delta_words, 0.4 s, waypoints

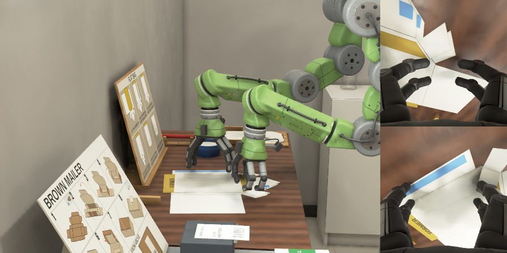R 65 585 1891, 3 100 -5, 89 -5 -46, 120, tips 18 -68 147, 18 68 147, -18 68 146, -18 -68 147. L 158 590 1692, -12 99 2, 30 5 -95, 44, tips 18 30 131, 18 -30 130, -18 -29 130, -18 29 130. Base. Camera 617, 0 24 97, 100 0 0

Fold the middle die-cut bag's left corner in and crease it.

R left 15 down 4 tipaway 1 ccw 17 tipleft 1 open 1t499500500i500499501m500500501r500500500 L right 18 down 6 away 6 ccw 17 tipleft 1 open 1t500500500i500500500m500500500r500500500 B500500500
